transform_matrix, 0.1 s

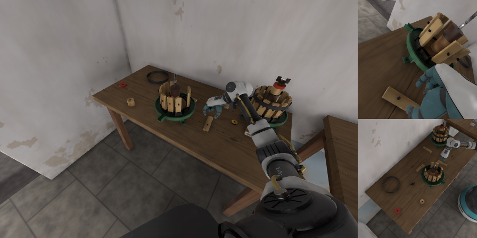R 508 -458 88, 0 0 -100, 76 65 0, 27, tips 15 17 124, 15 76 125, 7 43 74, -10 40 66, -22 39 60. Base. Head -26 43. Camera 96 -42 632, 61 -32 -72, -44 -90 2
matrix: -0.651 0.759 0.004 0.508 0.759 0.651 0.002 -0.458 -0.001 0.004 -1.000 0.088; gripper: 0.027; thumb: 0.015 0.017 0.124; index: 0.015 0.076 0.125; middle: 0.007 0.043 0.074; ring: -0.010 0.040 0.066; little: -0.022 0.039 0.060
base: 0.000 0.000 0.000
head: -0.453 0.751

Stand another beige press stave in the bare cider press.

matrix: -0.658 0.753 -0.002 0.491 0.753 0.658 -0.003 -0.438 -0.001 -0.003 -1.000 0.062; gripper: 0.028; index: 0.015 0.077 0.125; middle: 0.007 0.043 0.073; ring: -0.010 0.040 0.065; little: -0.021 0.039 0.060
head: -0.452 0.752
